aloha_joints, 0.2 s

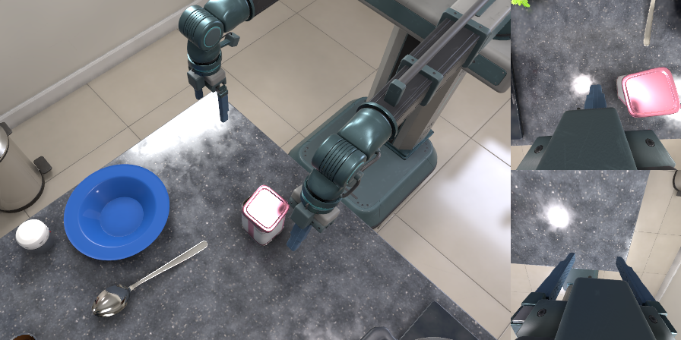R joints -1 93 93 0 -90 1, 637 -158 100, 0 0 -100, 0 -100 0, 80. L joints 4 121 93 0 -71 -4, 742 217 113, 32 2 -95, 0 -100 -2, 0. Torso joints 720. Camera 999 370 925, -34 -35 -87, -73 68 1
[0.069, 0.121, 0.093, 0.003, -1.239, -0.070, 0.00, -0.020, 0.093, 0.093, 0.000, -1.571, 0.020, 1.00, 0.720]

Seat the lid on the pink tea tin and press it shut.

[0.068, 0.121, 0.093, 0.003, -1.239, -0.070, 0.02, -0.021, 0.093, 0.093, 0.000, -1.571, 0.021, 1.00, 0.720]
